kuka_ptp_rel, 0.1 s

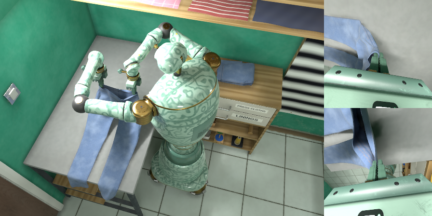R joints 116 -8 -96 99 -96 85 46, 307 136 214, -8 12 -99, 55 -82 -14, 3. L joints 101 46 -85 101 139 -131 -44, 487 250 212, -7 12 -99, 55 -83 -14, 2. Torso joints 299. Base. Camera -530 601 1501, 42 -34 -84, -65 -76 -2

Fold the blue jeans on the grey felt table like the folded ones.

R: PTP_REL {A1 0.01, A2 -0.68, A3 0.22, A4 -0.03, A5 0.06, A6 -0.03, A7 0.09}
R: GRIP(0.0)
L: PTP_REL {A1 0.18, A2 1.58, A3 -0.14, A4 1.67, A5 0.17, A6 0.29, A7 0.76}
SET_base({forward 3.5, left 0.5, turn_left -0.78})
